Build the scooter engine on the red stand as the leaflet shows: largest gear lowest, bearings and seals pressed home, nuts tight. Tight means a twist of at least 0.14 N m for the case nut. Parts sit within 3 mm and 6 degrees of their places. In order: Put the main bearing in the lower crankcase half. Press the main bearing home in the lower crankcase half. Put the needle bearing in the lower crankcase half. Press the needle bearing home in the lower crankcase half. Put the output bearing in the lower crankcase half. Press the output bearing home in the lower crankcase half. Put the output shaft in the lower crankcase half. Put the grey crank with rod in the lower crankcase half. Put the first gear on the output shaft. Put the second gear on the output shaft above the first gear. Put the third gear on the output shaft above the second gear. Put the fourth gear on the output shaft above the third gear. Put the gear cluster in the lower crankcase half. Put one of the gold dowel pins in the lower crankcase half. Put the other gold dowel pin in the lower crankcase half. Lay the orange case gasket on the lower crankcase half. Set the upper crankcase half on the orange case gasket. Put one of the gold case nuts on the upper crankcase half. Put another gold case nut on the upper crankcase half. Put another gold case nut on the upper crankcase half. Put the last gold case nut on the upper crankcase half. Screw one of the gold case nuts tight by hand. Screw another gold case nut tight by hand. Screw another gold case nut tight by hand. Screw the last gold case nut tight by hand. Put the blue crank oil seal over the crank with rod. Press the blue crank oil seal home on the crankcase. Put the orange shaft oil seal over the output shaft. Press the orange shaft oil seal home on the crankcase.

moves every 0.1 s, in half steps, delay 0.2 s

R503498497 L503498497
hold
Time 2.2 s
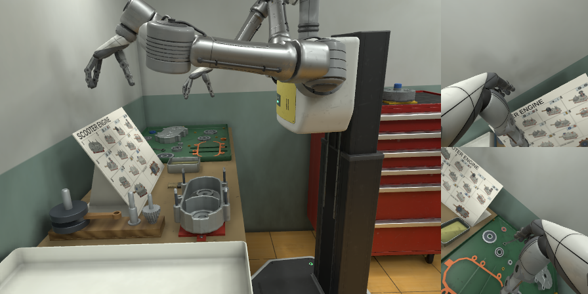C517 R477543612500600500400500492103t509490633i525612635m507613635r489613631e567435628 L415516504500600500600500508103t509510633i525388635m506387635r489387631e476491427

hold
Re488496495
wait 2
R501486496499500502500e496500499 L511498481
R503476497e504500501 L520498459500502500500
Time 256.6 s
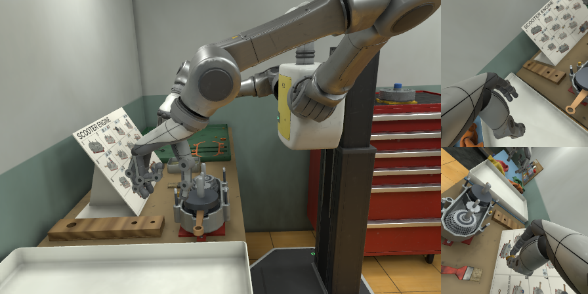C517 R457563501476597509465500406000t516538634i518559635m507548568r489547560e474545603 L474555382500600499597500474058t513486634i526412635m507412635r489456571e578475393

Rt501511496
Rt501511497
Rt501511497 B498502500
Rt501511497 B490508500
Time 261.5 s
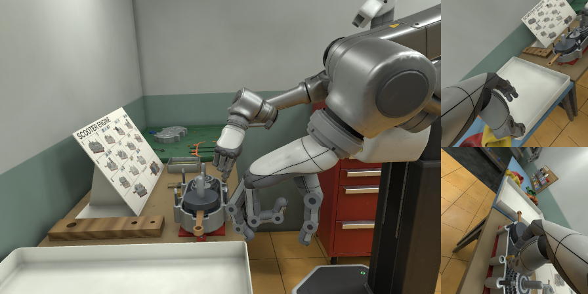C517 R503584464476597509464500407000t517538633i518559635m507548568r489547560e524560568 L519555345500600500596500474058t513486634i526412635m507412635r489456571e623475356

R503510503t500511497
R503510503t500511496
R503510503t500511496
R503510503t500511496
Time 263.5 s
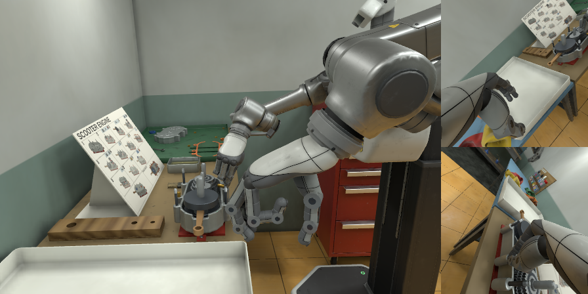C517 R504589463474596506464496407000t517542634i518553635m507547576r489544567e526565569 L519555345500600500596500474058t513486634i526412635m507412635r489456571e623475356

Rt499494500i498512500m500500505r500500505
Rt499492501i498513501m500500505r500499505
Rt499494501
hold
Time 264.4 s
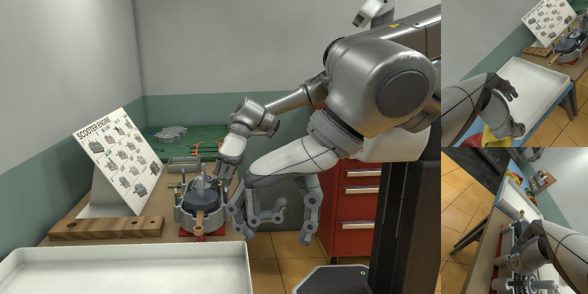C517 R504589463474596506464496407006t516534634i517566635m507547580r489543571e526564569 L519555345500600500596500474058t513486634i526412635m507412635r489456571e623475356

R503456503
R503456503
R502462501
R502474501
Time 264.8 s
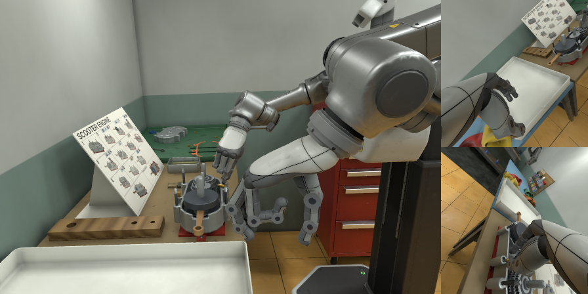C517 R503582464474596506464496407006t516534634i517566635m507547580r489543571e524559569 L519555345500600500596500474058t513486634i526412635m507412635r489456571e623475356

hold
hold
hold
Ri499501500
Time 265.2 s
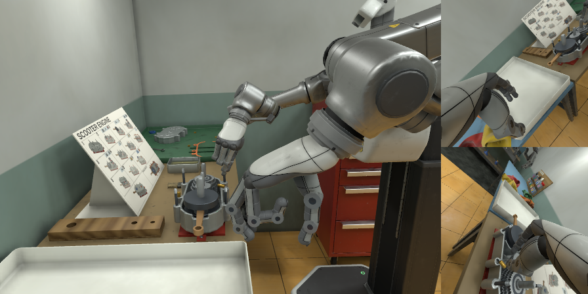C517 R503578464474596506464496407006t516534634i517566635m507547580r489543571e523557568 L519555345500600500596500474058t513486634i526412635m507412635r489456571e623475356

Rt499493501i499509502
Rt496479503i498525503
Rt494465501i499537500
Rt495465497i501534496
Rt496477496
hold
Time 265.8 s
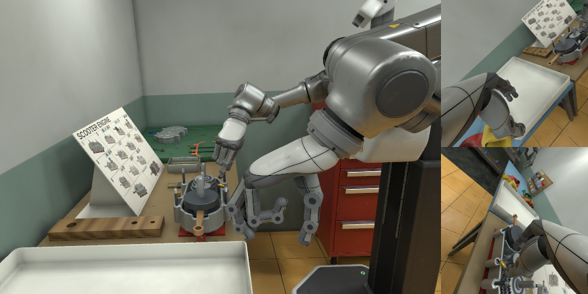C517 R503578464474596506464496407040t512513637i515592638m507547580r489543571e523557568 L519555345500600500596500474058t513486634i526412635m507412635r489456571e623475356

hold
hold
R497490519498502499500t500503501i499500500
R491480540497506497500t501507501i500496500
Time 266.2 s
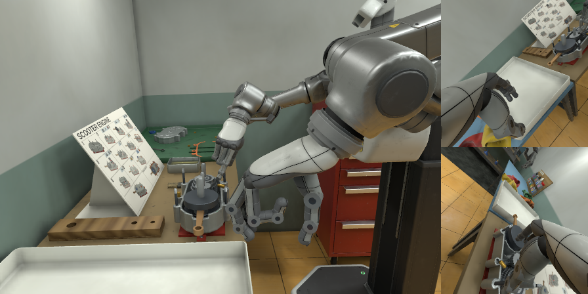C517 R503578464474596506464496407071t509490633i517608635m507547580r489543571e523557568 L519555345500600500596500474058t513486634i526412635m507412635r489456571e623475356

R483474562497510497500t502509501i500493500
R477474575497514497500t502510500i500491500
R468476589497516497500t502509499i500491499
R460480595495518496500t502509498i500490496
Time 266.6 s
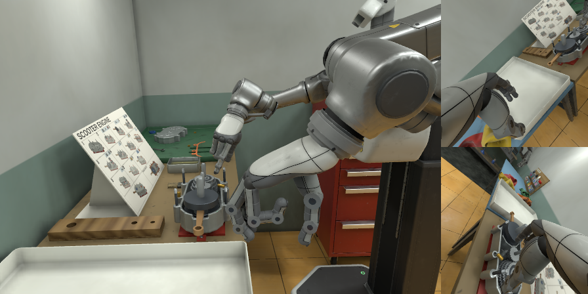C517 R501574473476597505460495409059t510499634i517602636m507547580r489543571e525556578 L519555345500600500596500474058t513486634i526412635m507412635r489456571e623475356

R453484597494524495500t502509494i500490492
R451490596492530493500t502509492i500491490
R450494597492532493500t502509490i500491492
R449498599492528493500t502509494i500491496
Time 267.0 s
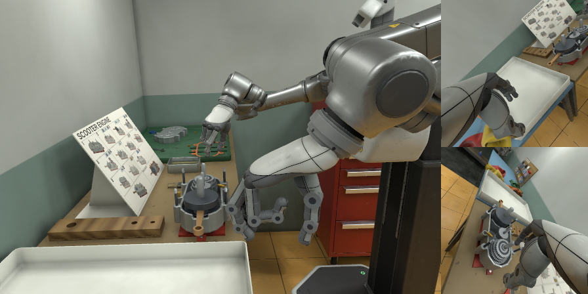C517 R492571492480598505446493416039t513512630i517587629m507547580r489543571e531555594 L519555345500600500596500474058t513486634i526412635m507412635r489456571e623475356

R453500602494526495500t502509497i501490499
R459498605494524495500t501507499i501490500
R468498607494524495500t501505500i501495500
R475498608494526495500t501504500i501495500
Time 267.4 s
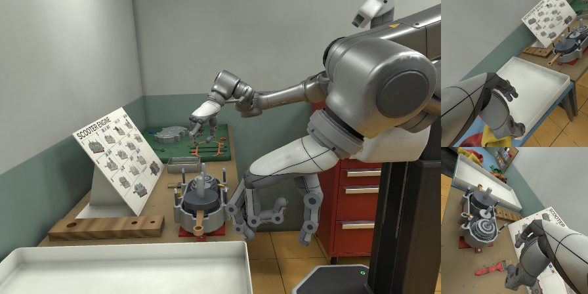C517 R483571510485599503431491428024t515522622i517577624m507547580r489543571e537555604 L519555345500600500596500474058t513486634i526412635m507412635r489456571e623475356

R484500610495526496500t501504500
R489500613495524496500t501504500i500498500
R497500614494524495500t501505500
R502500613494524495500t500502500i500497499r500500499
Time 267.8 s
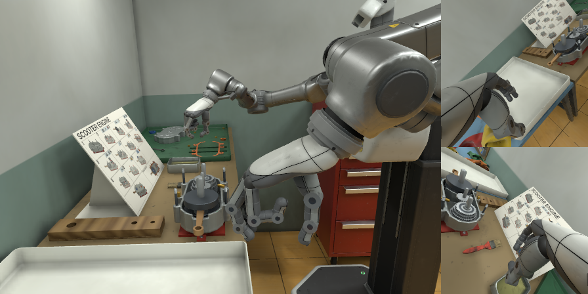C517 R477571535489599500418491444013t516529622i518569624m507547580r489543571e550554621 L519555345500600500596500474058t513486634i526412635m507412635r489456571e623475356

R505502613495526493500i500499500r500501500e563480555
R505506613495526493500t500501500e563480550
R501514612494526495500i500501500r500500501e561484543
R496520611494524495500
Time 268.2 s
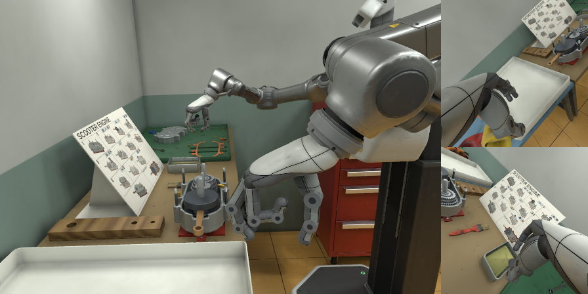C517 R477571559494600497409493460009t517532622i518568624m507547580r489544571e564550633 L519555345500600500596500474058t513486634i526412635m507412635r489456571e623475356

R493526608494524495500
R487534606494524495500
R484540600495522496500
R484542595495520496500
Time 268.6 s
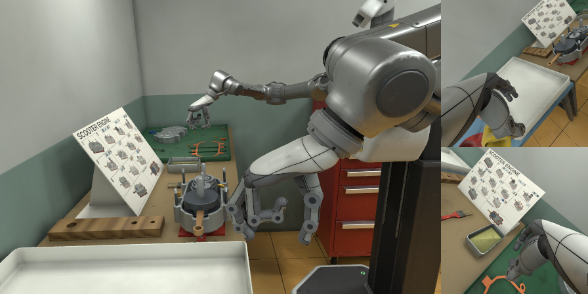C517 R476575579496600494403495475009t517533622i518569623m507547580r489543572e573548638 L519555345500600500596500474058t513486634i526412635m507412635r489456571e623475356

R484540582495520496500
R485534572497518497500
R488528559497514497500
R492522549500512497500
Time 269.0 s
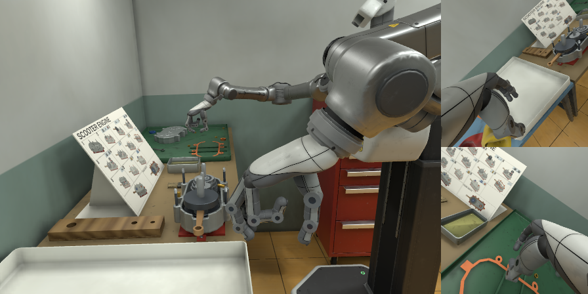C517 R472585600499599489400498492009t517533622i518569623m507547580r489543572e580550641 L519555346500600500596500474058t513486634i526412635m507412635r489456571e623475356

R493516536500510497500
R495510524500506500500
R498504511
hold
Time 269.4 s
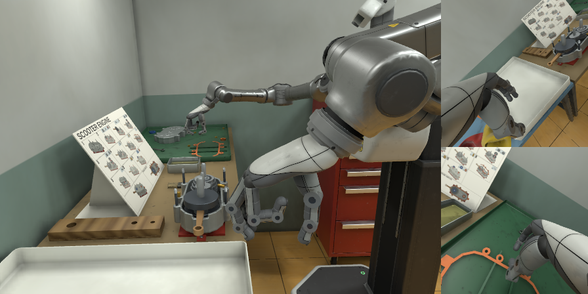C517 R470589609500599488400500499009t517533622i518569623m507547580r489543572e580551641 L519555346500600500596500474058t513486634i526412635m507412635r489456571e623475356

hold
hold
hold
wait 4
R503498500
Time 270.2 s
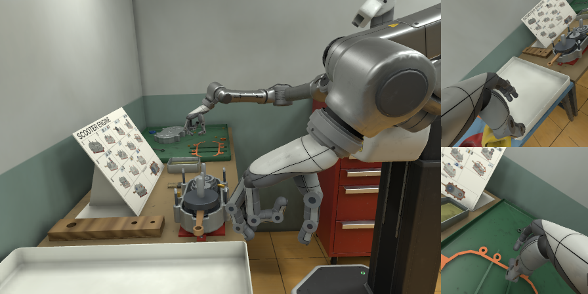C517 R470590611500599488400500500009t517533622i518569623m507547580r489543572e581551641 L519555345500600500596500474058t513486634i526412635m507412635r489456571e623475356

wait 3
R503514500
R504528498500502500500
R506542500
R504548501
R504548501
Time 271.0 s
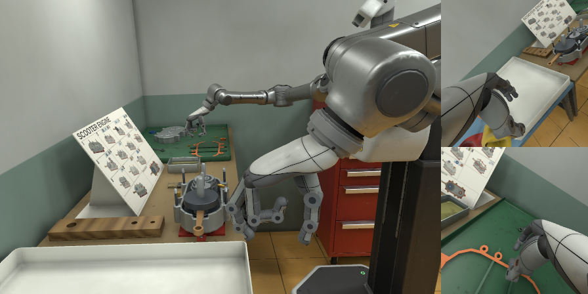C517 R470593610500599488400500500009t517533622i518569623m507547580r489543572e581553640 L519555345500600500596500474058t513486634i526412635m507412635r489456571e623475356

R503544500
R503536500500500500500
R502530501
R502520501
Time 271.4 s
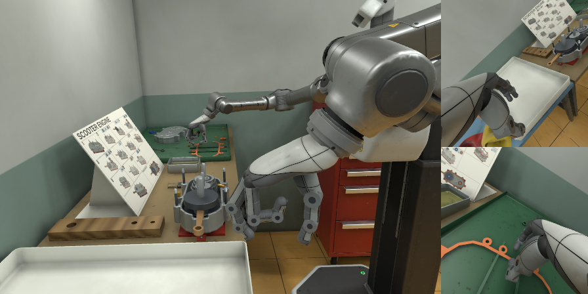C517 R471603611500599488400500501009t517533622i518569623m507547580r489543572e582558639 L519555346500600500596500474058t513486634i526412635m507412635r489456571e623475356

R501512498
hold
R503500500
Rt500502500i500499500
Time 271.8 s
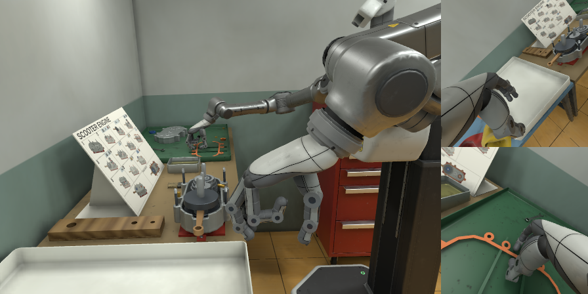C517 R471608611500599488400500501009t517533622i518569623m507547580r489543572e582560639 L519555346500600500596500474058t513486634i526412635m507412635r489456571e623475356

Rt501505500i500495500
hold
Rt501505500i501495500
Rt501505500i501495500
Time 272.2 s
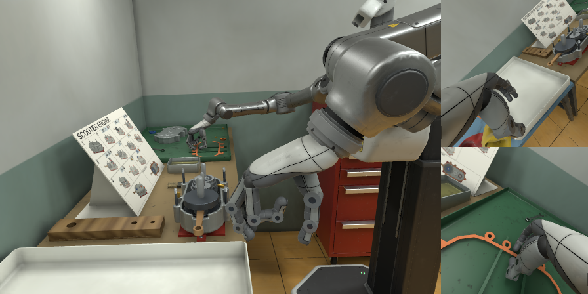C517 R471608611500599488400500501004t517536622i518566624m507547580r489543572e582560639 L519555345500600500596500474058t513486634i526412635m507412635r489456571e623475356

Rt501505500i501495500
Rt501505500i500495500
Rt500501500i500495500
Rt500502499i500498498r500500499
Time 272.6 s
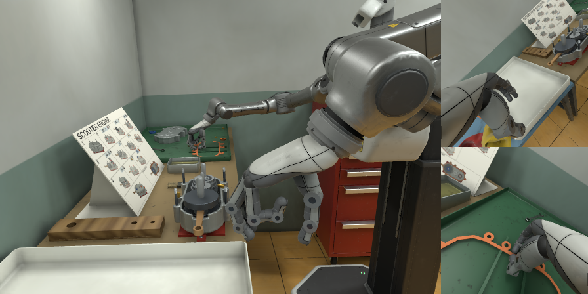C517 R471608611500599488400500501000t518542622i520561624m507547580r489543572e582560639 L519555345500600500596500474058t513486634i526412635m507412635r489456571e623475356

Rt500505498i501496497m500500497r500500497
Rr500500497
Rt500505499m500500496r500500497
Rt500504499i500497499m500500497r500500497
Rt500504499m500500497r500500497
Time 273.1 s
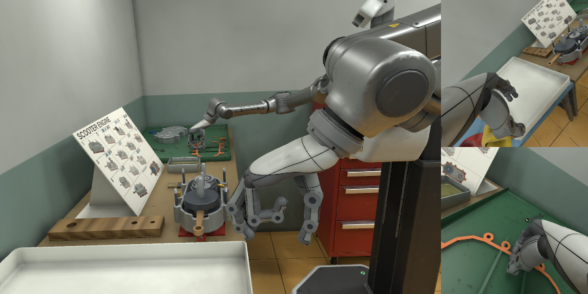C517 R471608611500599488400500501000t518543622i520558623m507547577r489543569e582560639 L519555345500600500596500474058t513486634i526412635m507412635r489456571e623475356

Rt500504499m500500497r500500497
R500502500
R496502499m500500497r500501497
R489502498
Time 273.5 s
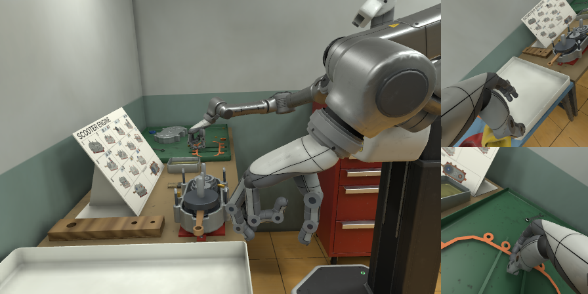C517 R471608611500599488400500501000t518543622i519558623m507547574r489543565e582560639 L519555345500600500596500474058t513486634i526412635m507412635r489456571e623475356

R484502497
R481502497t500504498m500501498r500502499
R481502497
R481500497
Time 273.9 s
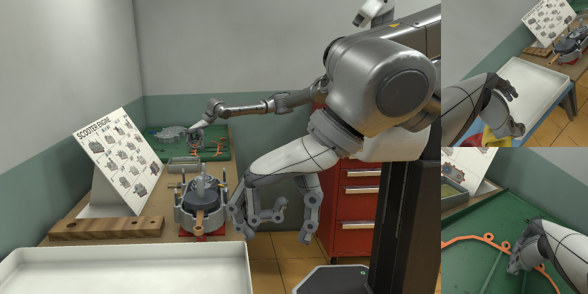C517 R468608610500599488400500501000t518543622i519558623m507547571r489545562e579561637 L519555345500600500596500474058t513486634i526412635m507412635r489456571e623475356

R484500497
R487500497
R493500499
hold
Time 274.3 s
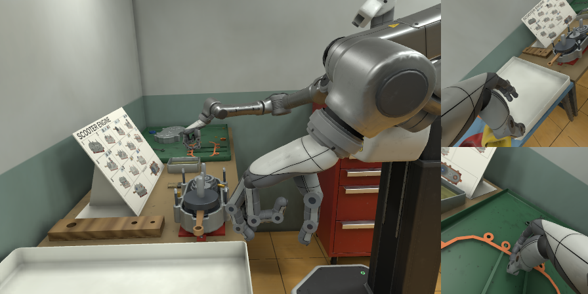C517 R464608609500599488400500501000t518543622i519558623m507548569r489546562e576562635 L519555345500600500596500474058t513486634i526412635m507412635r489456571e623475356

hold
Rt500503499i500498500
Rt500501500i500499500
Rt500499500i500501500
hold
Rt500498500i500502500
hold
Rt499496500i499504500
Rt499493500i499507500m500499503r500499503
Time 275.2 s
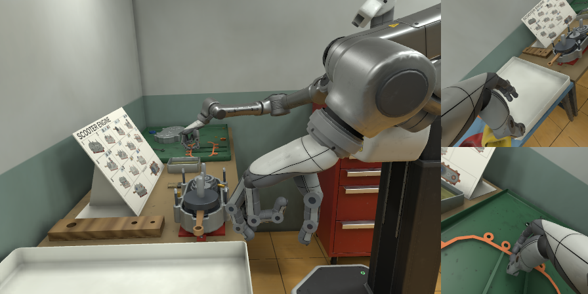C517 R463608609500599488400500501000t518541622i519560623m507548569r489546562e575562635 L519555345500600500596500474058t513486634i526412635m507412635r489456571e623475356

Rt499492500i499508500m500499506r500499505
Rt499494500i499506501m500500507r500499506
Rm500500506r500499505
Rm500500505r500499504
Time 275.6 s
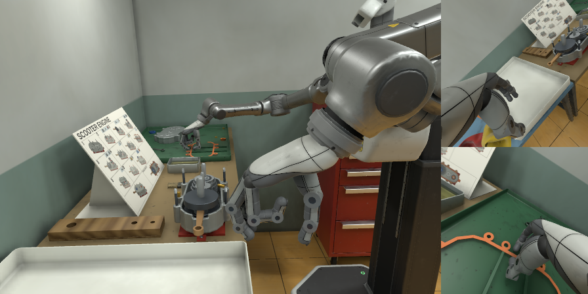C517 R463608609500599488400500501007t517534622i518568623m507547574r490545566e575562635 L519555345500600500596500474058t513486634i526412635m507412635r489456571e623475356

R503496500m500500502
R503486500m500500502
R502478501
R502482501r500499501
